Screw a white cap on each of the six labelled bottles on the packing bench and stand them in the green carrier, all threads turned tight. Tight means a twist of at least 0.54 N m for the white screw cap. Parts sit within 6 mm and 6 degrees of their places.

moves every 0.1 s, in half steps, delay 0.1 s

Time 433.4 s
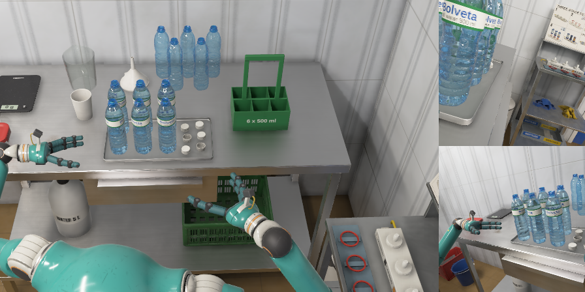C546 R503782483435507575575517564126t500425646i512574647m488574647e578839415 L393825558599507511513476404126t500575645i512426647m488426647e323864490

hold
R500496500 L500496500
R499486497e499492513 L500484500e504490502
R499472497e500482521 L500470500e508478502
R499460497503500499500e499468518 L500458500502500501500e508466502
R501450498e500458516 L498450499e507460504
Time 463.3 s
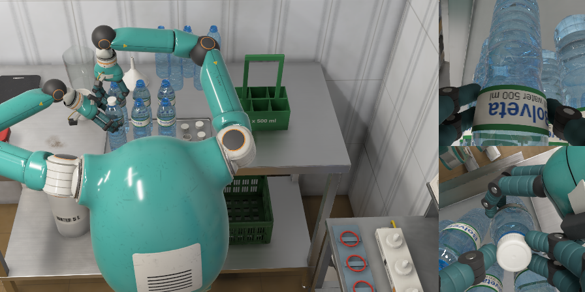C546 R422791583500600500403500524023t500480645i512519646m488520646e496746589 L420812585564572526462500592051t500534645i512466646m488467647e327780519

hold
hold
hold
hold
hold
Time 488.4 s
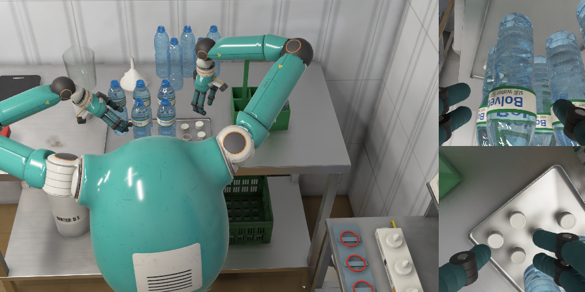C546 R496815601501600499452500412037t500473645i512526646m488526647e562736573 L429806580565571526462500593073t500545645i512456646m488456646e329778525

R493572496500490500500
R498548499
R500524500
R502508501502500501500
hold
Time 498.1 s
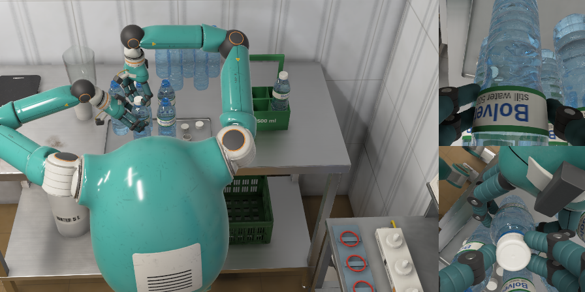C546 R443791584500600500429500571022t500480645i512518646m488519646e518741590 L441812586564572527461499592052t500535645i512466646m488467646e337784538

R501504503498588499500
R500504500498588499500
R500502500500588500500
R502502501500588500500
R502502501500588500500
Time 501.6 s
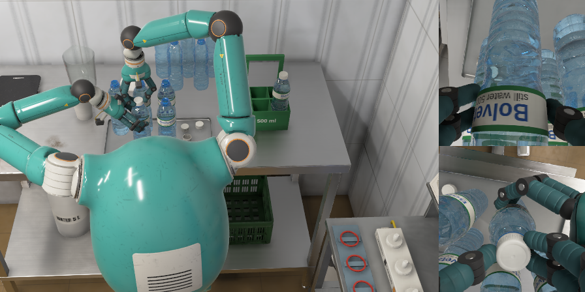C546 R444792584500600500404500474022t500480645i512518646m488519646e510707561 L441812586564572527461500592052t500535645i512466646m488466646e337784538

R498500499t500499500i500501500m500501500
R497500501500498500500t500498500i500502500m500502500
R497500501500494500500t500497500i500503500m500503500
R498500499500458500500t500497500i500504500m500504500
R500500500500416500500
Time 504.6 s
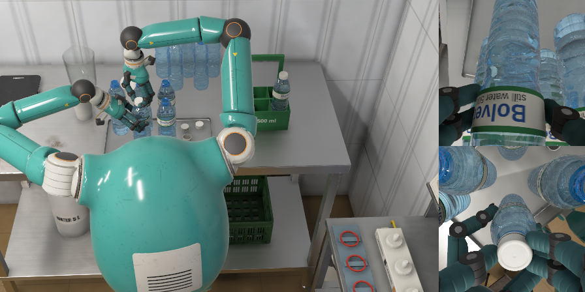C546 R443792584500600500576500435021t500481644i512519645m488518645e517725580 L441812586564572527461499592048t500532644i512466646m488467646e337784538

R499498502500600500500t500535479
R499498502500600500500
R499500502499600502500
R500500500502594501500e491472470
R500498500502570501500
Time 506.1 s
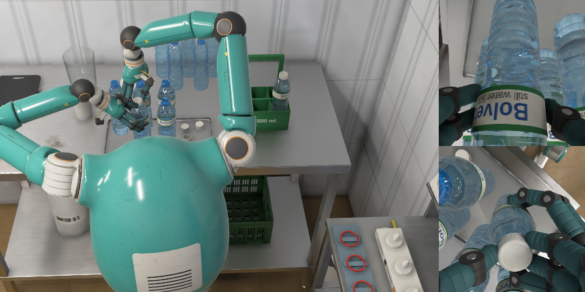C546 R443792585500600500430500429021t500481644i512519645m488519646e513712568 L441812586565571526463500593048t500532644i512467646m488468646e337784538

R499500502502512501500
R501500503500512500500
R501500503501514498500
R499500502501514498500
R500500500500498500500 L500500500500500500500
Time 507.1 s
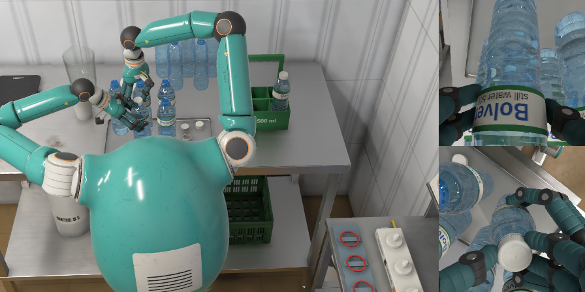C546 R444792585500600500425501434020t500481644i512518645m488519646e513711567 L441812586565571525464500593048t500533645i512467646m488468646e338784538

Lt500491498i500508499m500507499
Lt500501500i500499500m500499500
Lt500501500i500498500m500498500
Lt500502500i500497500m500497500
Lt500502500i500497500m500496500
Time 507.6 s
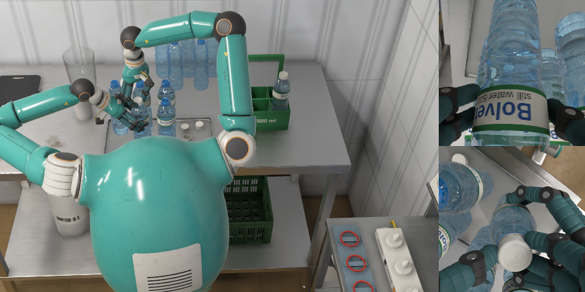C546 R443792585500600501425500434020t500481644i512518645m488519646e513711567 L441812586565571525464500593054t500536645i512464646m488466646e337784538

Lt500509500i500491500m500490500
Lt500509500i500490500
R500500500500500500500t500530484i500475489m500473487 Lt500506500i500494500m500495500
Rt500525489i500480492m500478490 Li500499500
Li500501501m500500501
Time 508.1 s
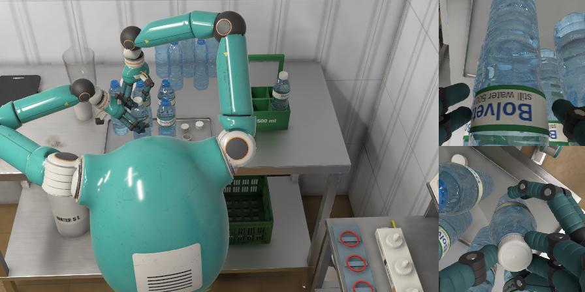C546 R443792585500600500424500435021t500481644i512519645m488519646e513711567 L441812586565571526463500593073t500545645i512455646m488456646e337784538

hold
hold
Li500501500
L496498498
L487494495
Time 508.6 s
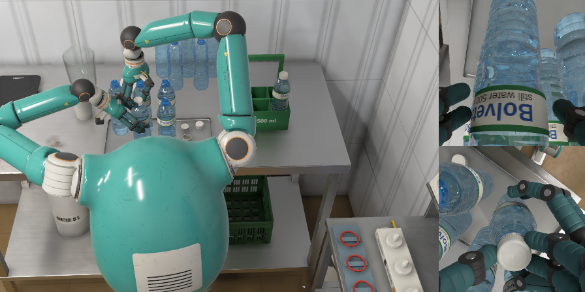C546 R444792585500600500424500435021t500480644i512518645m488518645e513711567 L441812586565571526463500593073t500545645i512455647m488456647e337784538

L475488491
L458482486
R499498497 L445476479
R501494487500502500500 L442472477
R504490472500506500500 L447474480
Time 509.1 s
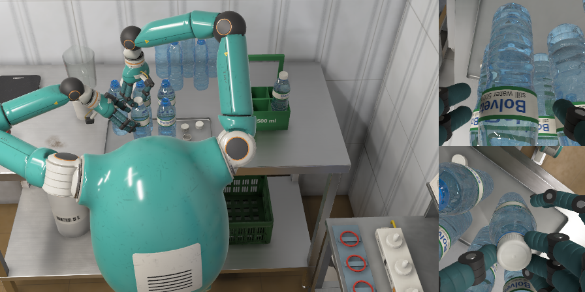C546 R444792585500600500424500435021t500480644i512518645m488518645e513711567 L432808583565571526463500593072t500545645i512456647m488456647e332781529

R505482457500508500500t500530485i500477490m500476489 L460482485
R508476448499510502500t500533482i500474488m500473487 L474488488
R514470441499512502500t500537478i500471486m500470485
R522470444498512499500e530482475 L497498501
R537472454498514499500e544490486
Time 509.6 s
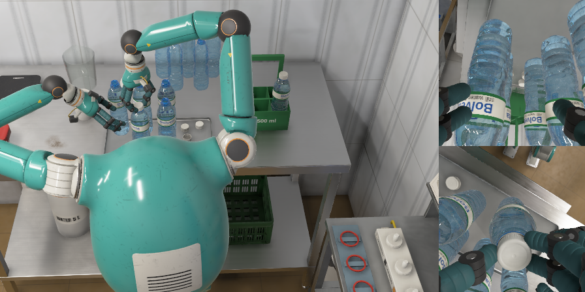C546 R446788573500600500419500441021t500481644i512519645m488518645e516706560 L423804579565571526463500593072t500545645i512456647m488456647e327777518

R551478466498516499500t500536479e556492485 L500500500
R561480481500514500500e568498489
R572486494500512500500e578514504
R584484505500514500500
R593484514498518499500e597528498
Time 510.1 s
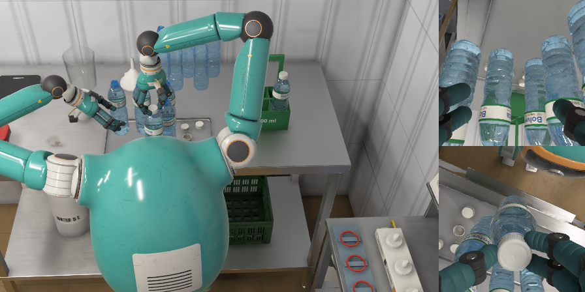C546 R460782565500600500412500452021t500481644i512519645m488518645e532706558 L423803579565571526463500593072t500545645i512456647m488456647e327776518

R594480529498518499500e595540502
R590476545500518500500
R578472561501520498500
R567468573501520498500
R559468583499518497500
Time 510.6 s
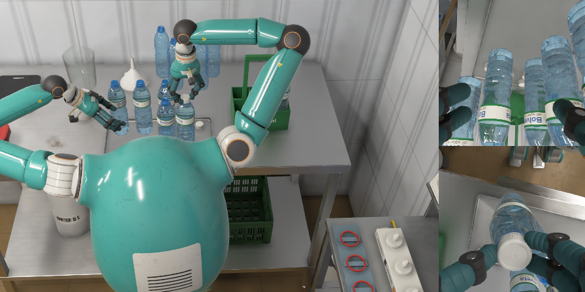C546 R484777574499600500405499468021t500481644i512519645m488518645e557715556 L423803579565571526463500593072t500545645i512456647m488456647e327777519

R555468587501518498500
R555468587501518498500
R556468585501518498500
R554468584501518498500e499504506
R556470581500516500500e497502505
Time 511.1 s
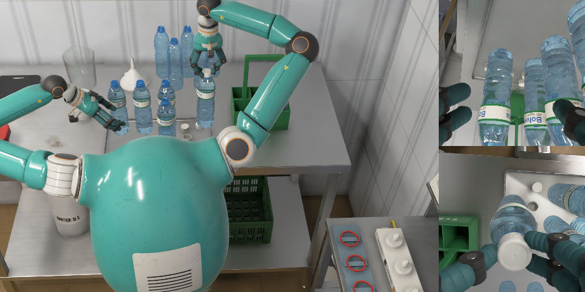C546 R500769597500600500401500485021t500481644i512519645m488518645e563721558 L423804579565571526463500593072t500545645i512456647m488456647e327777519

R568474572501514498500
R580482558501512498500
R594490536
R602496517
R600500509
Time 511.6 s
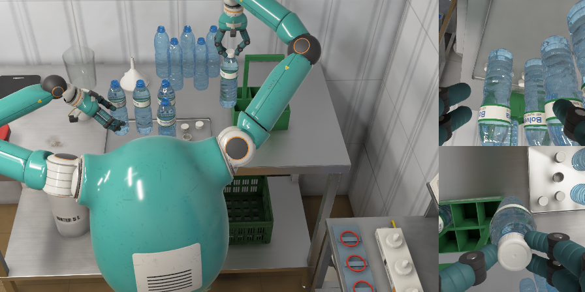C546 R520764615500600499400500496021t500481644i512519645m488518645e566724559 L423804579565571526463500593072t500545645i512456647m488456647e327777518

R594502508
R578502511
R562502511e517510486
R543500510
R527498505
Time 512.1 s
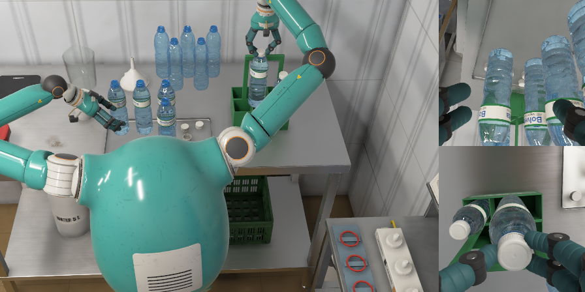C546 R544765618500600499400500496021t500481644i512519645m488518645e575731554 L423804579565571526463500593072t500545645i512456647m488456647e327776518

R512500502
hold
hold
L500500500
hold
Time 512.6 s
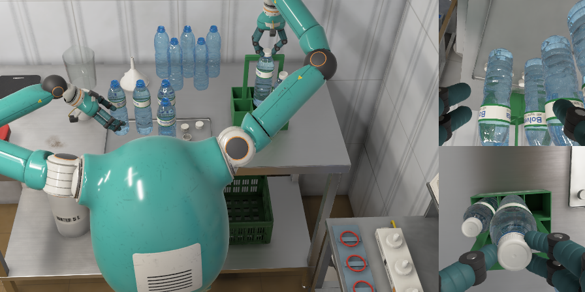C546 R547766618500600500400500496021t500481644i512519645m488518645e576731554 L423804579565571526463500593072t500545645i512456647m488456647e327776518

hold
R498496499
hold
hold
R498496499
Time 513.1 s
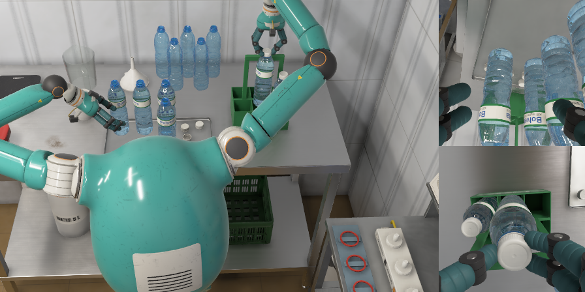C546 R547766618500600500400500496021t500481644i512519645m488518645e576731554 L423804579565571526463500593072t500545645i512456647m488456647e327777519

hold
hold
hold
hold
R500498500502500501500
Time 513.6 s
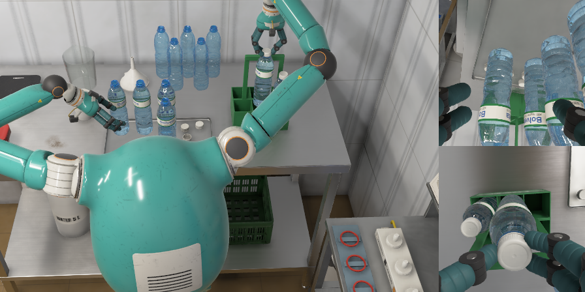C546 R547766618500600500400500496021t500481644i512519645m488518645e576731554 L423804579565571526463500593072t500545645i512456647m488456647e327777519

R502500501
R504502502503500499500
R504504502503500499500
R504506502
R502506501
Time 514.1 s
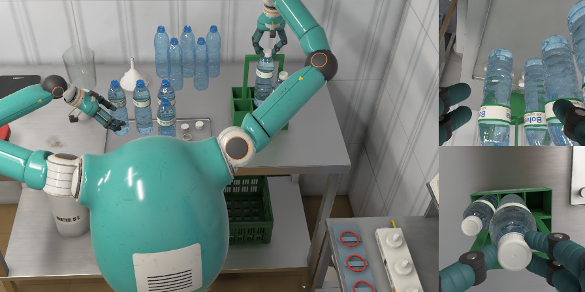C546 R548767619500600501400500496021t500481644i512519645m488518645e577732553 L423804579565571526463500593072t500545645i512456647m488456647e327777519

R500506500502500501500
R500506500
R500506500
R500506500
R498506499
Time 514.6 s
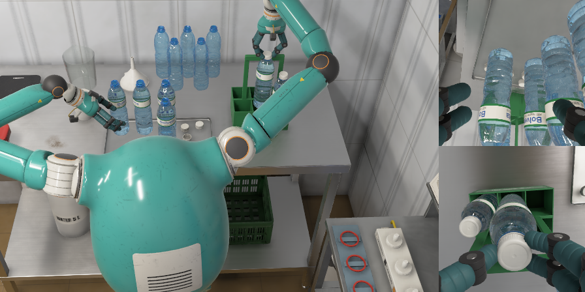C546 R548769619500600502400500496021t500481644i512519645m488518645e578733553 L423804579565571526463500593072t500545645i512456647m488456647e327777519

R498506499
R501504498
hold
hold
hold
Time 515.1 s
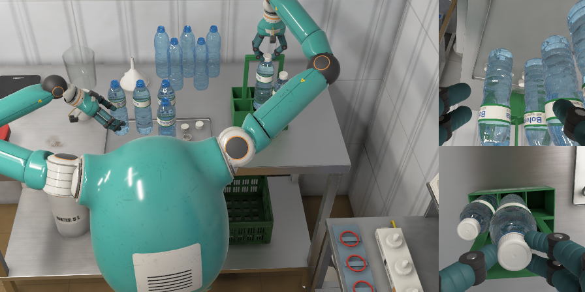C546 R548771619500600502400500496021t500481644i512519645m488518645e579734553 L423804579565571526463500593072t500545645i512456647m488456647e327777519

hold
hold
hold
R498514499
R499536502
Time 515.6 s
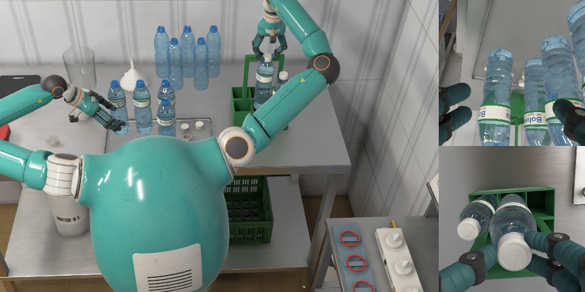C546 R548771619500600502400500496021t500481644i512519645m488518645e579734553 L423804579565571526463500593072t500545645i512456647m488456647e327777519

R500558504498502499500
R500570504496502500500
R500564504496500500500
R500548504
R499530502
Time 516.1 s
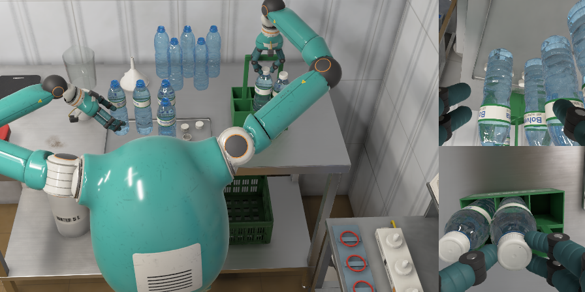C546 R548787620500600499400500497021t500481644i512519645m488518645e581738554 L423804579565571526463500593072t500545645i512456647m488456647e327777519

R498518499
R498506499
hold
R500502500497500501500
hold
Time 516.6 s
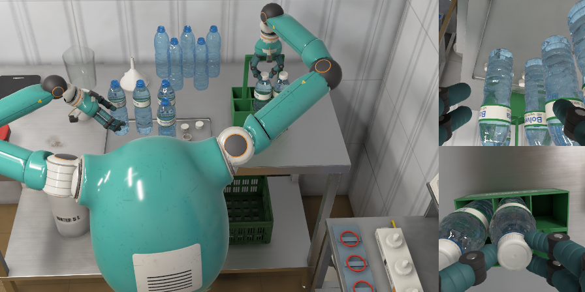C546 R548792620500600500400500497021t500481644i512519645m488518645e581739554 L423804579565571526463500593072t500545645i512456647m488456647e327777519

R500502500
R500498500
hold
hold
hold
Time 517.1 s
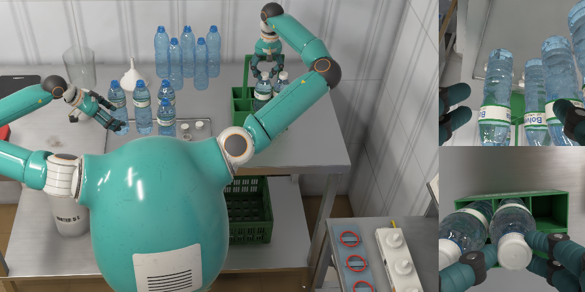C546 R548792620500600499400500497021t500481644i512519645m488518645e581739554 L423804579565571526463500593072t500545645i512456647m488456647e327777519

R500496500
hold
hold
hold
R498498499t500534481m500471486 L503500499
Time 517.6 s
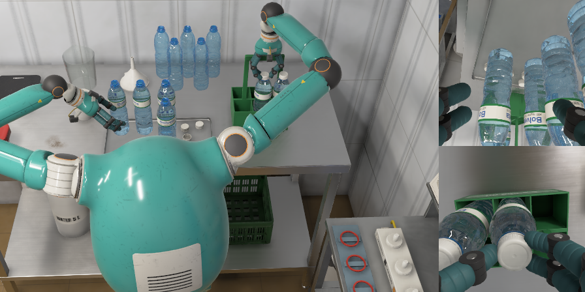C546 R548792620500600499400500497021t500481644i512519645m488518645e581739554 L423804579565571526463500593072t500545645i512456647m488456647e327777519

R500504500t500518493i500486495m500485495 L515502501
R500506500t500499500i500500501m500500501 L533504502
R500506500500500500500t500499500i500502500m500501500 L557506504
Rt500498500i500503500m500503500 L576506507501498498500
R502506501t500498500i500504500m500504500 L585506508
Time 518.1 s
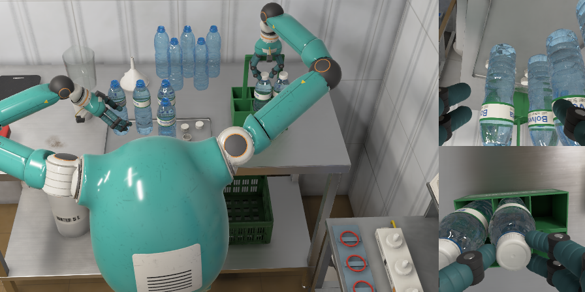C546 R548792620500600499400500497025t500478645i512520646m488519646e581739554 L430804580565571526463500593072t500545645i512456647m488456647e330778526

R503500499t500498500 L581506506501498498500
R500482496t500498500i500502500 L562504504
R500464491t500498500i500502500m500502500 L539502503
R500448488t500498500i500502500m500502500 L518502501
R496440486t500498500m500502500 L504500500
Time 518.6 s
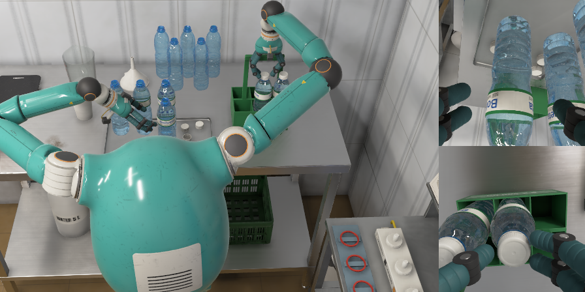C546 R548789620500600499400500497031t500475645i512524646m488523646e581739554 L449806581565571527462500592072t500545645i512456647m488456647e341781543

R482454483i500502501m500502501
R464472483t500499501 L500500500
R440490481m500501500
R418502478e480480512
R404510475500496500500t500499500e473476517
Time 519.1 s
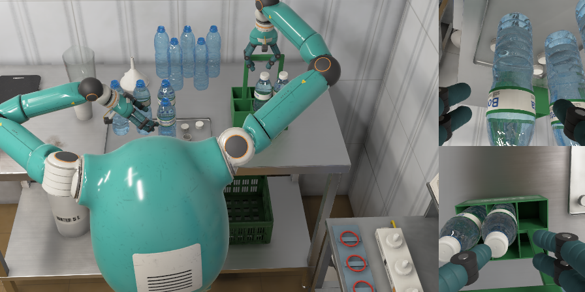C546 R540778615500600499400500497036t500473646i512526647m488526647e579736554 L450806581565571527462500592072t500545645i512456647m488456647e342781544

R399518476500492500500e467476523
R404538484499480502500e462482532
R412556495499466502500e463488534
R425576504499456502500e463500542
R432584511502448501500e464508544
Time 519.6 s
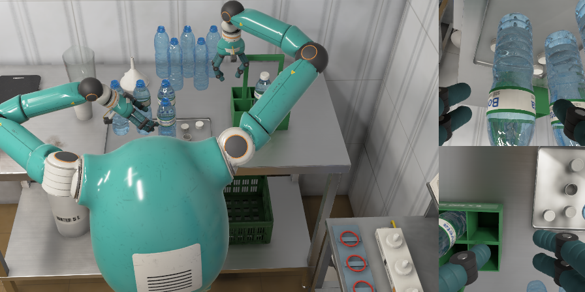C546 R514787610501600499402500482037t500472646i512527647m488526646e570730561 L449806581565571527462500592072t500545645i512456647m488456647e342781544

R436588513502444501500e461510547
R438588514501444503500
R443590512501448503500
R449592511502454501500
R464594508502468501500
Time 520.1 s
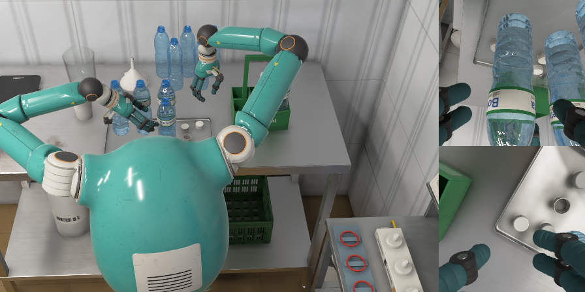C546 R497811613500600499423500437037t500472646i512527647m488526646e558734575 L449806581565571527462500592072t500545645i512456647m488456647e342781544

R481590506502484501500
R495570502502494501500
R500546500
R500524500
hold
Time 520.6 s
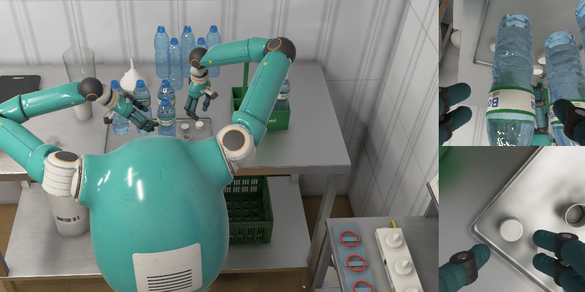C546 R492831614500600500434500425037t500472646i512527647m488526646e552742583 L450806581565571527462500592072t500545645i512456647m488456647e342781544

hold
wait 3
R502500501
hold
hold
hold
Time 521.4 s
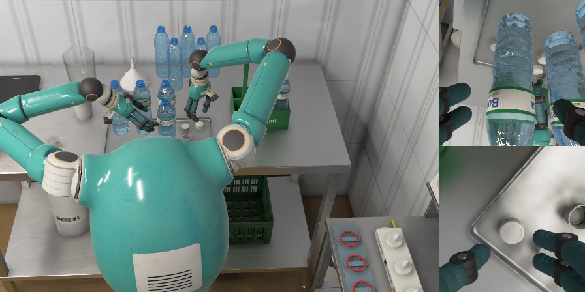C546 R492832614500600500434500425037t500472646i512527647m488526646e552743583 L449806581565571527462500592072t500545645i512456647m488456647e342781544

R500516500 L515506506
R500532500e491508509 L532514513499500497500
R502546501e489514512 L546522521
R500550500e491520513 L551524523
R500542500499500502500e492520511 L545520518
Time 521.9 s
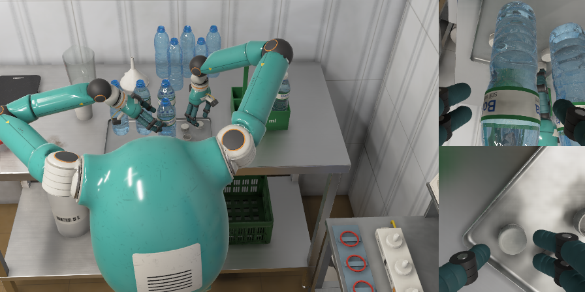C546 R492840614500600500434500425037t500472646i512527647m488526646e551744584 L457810585566570527462501593072t500545645i512456647m488456647e346784549

R500528500 L532514513
R500514500 L515506506
L504502500
hold
hold
hold
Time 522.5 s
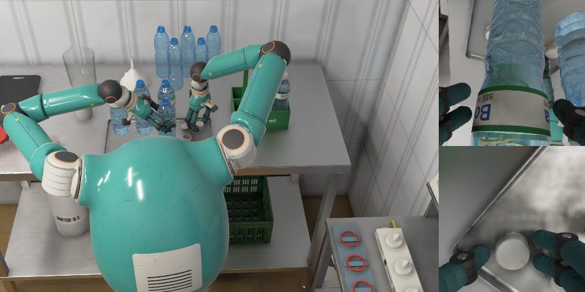C546 R492845614500600500434499425037t500472646i512527647m488526646e549748586 L463812587566570527462500592072t500545645i512456647m488456647e353786554

Rt500504500i500495500m500496500 Lt500495501i500504500m500504500
Rt500505500 Lt500488501i500512500m500512500
Rt500505500i500494500m500496500 Lt500488500i500512500
Rt500505500i500495500m500496500 Lt500498500i500502500m500501500
Rt500505500i500496500m500496500 Lt500495498i500503499m500502499
Rt500503499i500497499m500498500 Lt500489498i500508499m500506499
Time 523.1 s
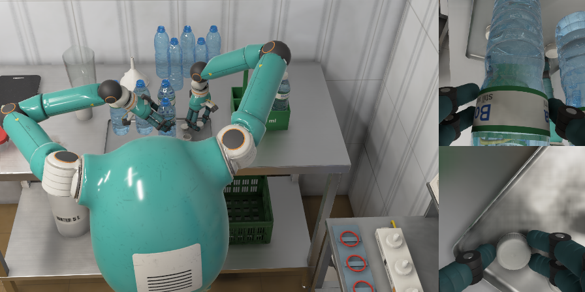C546 R492845614500600500434500425026t500478646i512521647m488521646e549748586 L463812587566570527462500592057t500538646i512463647m488464647e353787554

Rt500508497i500493498m500495498 Lt500485497i500511498m500510498
Rt500513495i500490496m500491497
Rt500513495i500490496m500491497 Lt500485497i500513498m500512498
Rt500513495i500489496m500490497
hold
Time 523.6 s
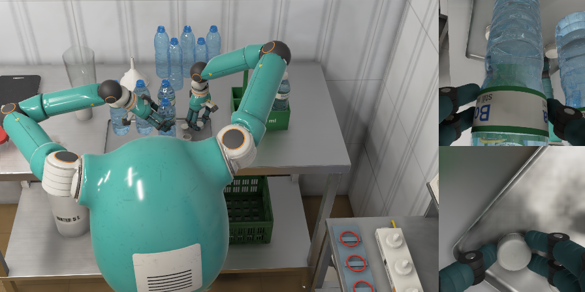C546 R492845614500600500434499425023t500480645i512519646m488520646e549748586 L463813587566570527462500592053t500535645i512465646m488466646e353787554

Lt500485497
R500496500
R500480500500498500500
R500462500500490500500
R500442500500460500500
